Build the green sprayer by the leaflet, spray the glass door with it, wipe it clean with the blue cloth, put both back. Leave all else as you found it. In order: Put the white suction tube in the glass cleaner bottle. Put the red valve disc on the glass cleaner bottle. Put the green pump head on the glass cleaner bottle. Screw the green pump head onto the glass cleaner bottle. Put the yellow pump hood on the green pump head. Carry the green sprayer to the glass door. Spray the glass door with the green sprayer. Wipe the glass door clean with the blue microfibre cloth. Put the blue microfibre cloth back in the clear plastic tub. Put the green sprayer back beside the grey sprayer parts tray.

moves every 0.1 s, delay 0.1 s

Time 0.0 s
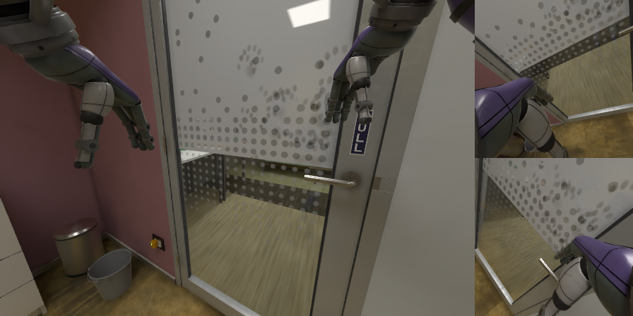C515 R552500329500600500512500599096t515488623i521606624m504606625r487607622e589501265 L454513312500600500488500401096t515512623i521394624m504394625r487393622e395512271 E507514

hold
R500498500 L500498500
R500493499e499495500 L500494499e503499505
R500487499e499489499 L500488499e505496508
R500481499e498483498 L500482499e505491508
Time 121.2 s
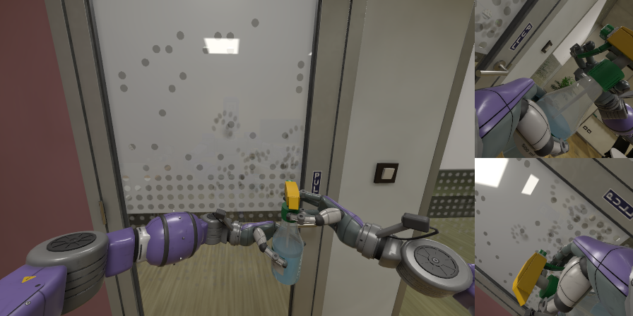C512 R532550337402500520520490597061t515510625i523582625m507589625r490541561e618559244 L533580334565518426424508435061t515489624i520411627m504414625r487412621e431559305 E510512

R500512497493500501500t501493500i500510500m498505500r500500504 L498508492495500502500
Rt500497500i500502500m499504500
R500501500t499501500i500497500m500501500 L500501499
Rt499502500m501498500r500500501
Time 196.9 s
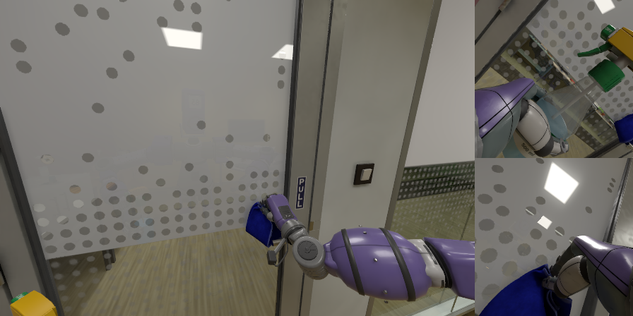C512 R524571379476543587489410541000t524540624i522556627m505543623r488547622e600549292 L425611298584514553553500415061t515489624i520412627m504414625r487412621e379562198 E488512

R505500481
R506498474e513497488
R511495473497500499500
R519493474493500498500
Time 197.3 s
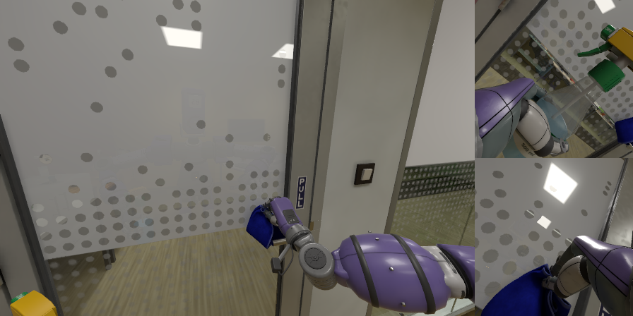C512 R526571372477543587489410541000t524540624i522556627m505543623r488547622e604549288 L425611298584514553553500415061t515489624i520412627m504414625r487412621e379562197 E488512

R528489474488500497500
R536484472485500496500
R540481471483500496500
R541482471482500496500
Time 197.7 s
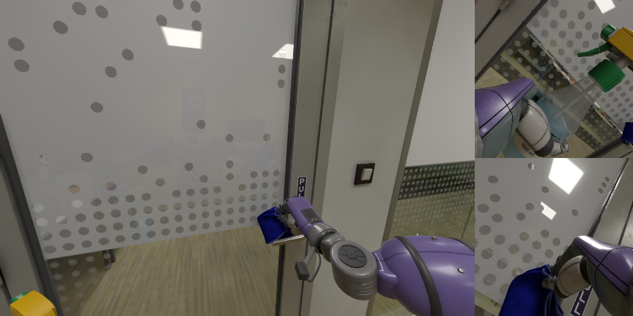C512 R537567361480556580486417555000t524540624i522556627m505543623r488547622e615545274 L425611298584514553553500415061t515489624i520412627m504414625r487412621e379562197 E488512

R540483471482500496500
R538483473483500496500
R533486476485500496500
R524490482489499497500
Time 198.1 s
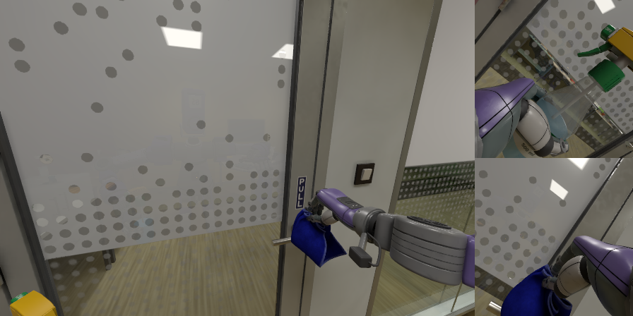C512 R553560349484575564482434573000t523540624i522556627m505542622r488547622e624545252 L425611298584514553553500415061t515489624i520412627m504414625r487412621e379562197 E488512

R515494489493499498500
hold
R501500499498500500500
hold
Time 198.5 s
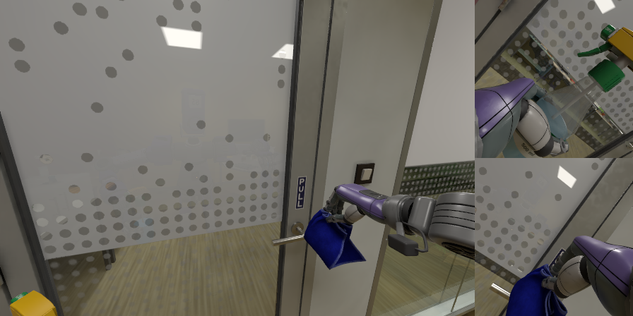C512 R560558343486582556479442579000t524540624i522556627m505542622r488547622e626546245 L425611298584514553553500415061t515489624i520412627m504414625r487412621e379562197 E488512

R500500500
hold
hold
hold
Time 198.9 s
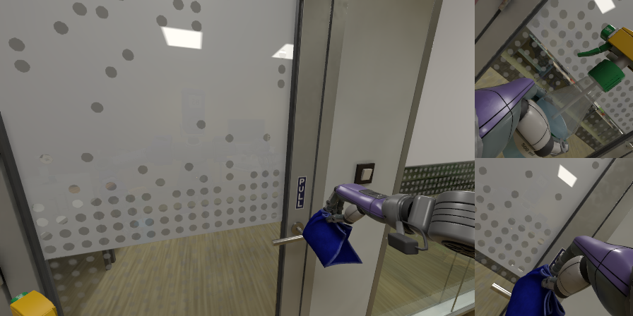C512 R560558343486582555479443580000t524540624i522556627m505542622r488547622e626546245 L425611298584514553553500415061t515489624i520412627m504414625r487412621e379562197 E488512

hold
hold
hold
hold
